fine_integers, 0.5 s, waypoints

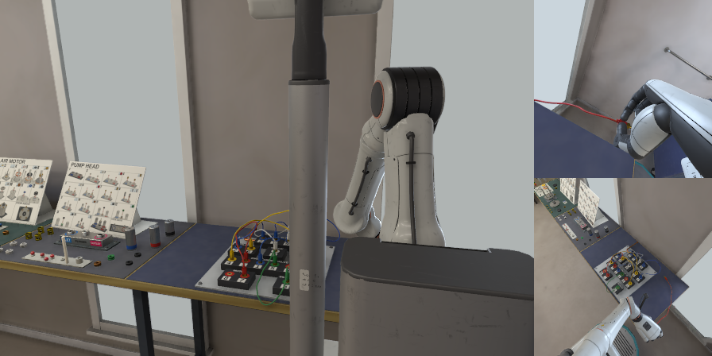R 446 -64 904, 13 -18 -97, 1 -98 19, 0, tips 25 52 155, 26 78 157, 9 64 89, -14 61 80, -31 60 73. Base. Camera -566 71 1477, 93 26 -26, 27 -96 -2
44621,-6362,90413,29473,272,1970,0,2463,5191,15489,2588,7803,15739,945,6424,8910,-1412,6134,7987,-3149,5971,7259,0,0,0

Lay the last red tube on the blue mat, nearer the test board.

43926,5072,87963,30311,-362,4099,12,2609,6591,14789,2827,6412,14944,943,6377,8982,-1426,6126,8021,-3101,5972,7269,0,-5,0
